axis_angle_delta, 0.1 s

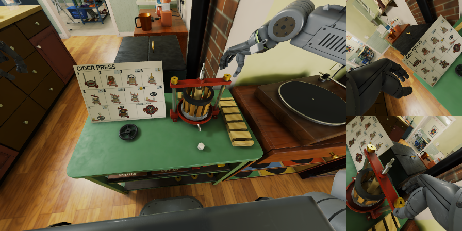R 537 -263 270, 0 0 -100, 90 44 0, 49, tips 12 9 104, 18 70 105, 3 70 105, -11 71 103, -23 73 92. L 481 398 341, 0 0 -100, -98 20 0, 20, tips 12 -23 105, 20 -55 106, 5 -56 105, -8 -33 56, -18 -33 50. Base. Head -6 52. Camera 128 -8 540, 62 -6 -78, -10 -99 0

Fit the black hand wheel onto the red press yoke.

right position: -3.9 4.5 -0.4; rotation: -0.01 0.03 1.00 3.5; gripper: 6.7; thumb: 0.0 -0.9 0.0; index: 0.0 0.9 0.0; middle: 0.0 0.9 0.0; ring: 0.0 0.9 0.0; little: 0.0 0.8 -0.2
left position: 0.0 0.0 0.0; rotation: -0.99 -0.15 0.02 0.1; gripper: 2.0; thumb: 0.0 0.0 0.0; index: 0.0 0.1 0.0; middle: 0.0 0.0 0.0; little: 0.0 0.0 0.0
base: 0.0 0.0 0.0
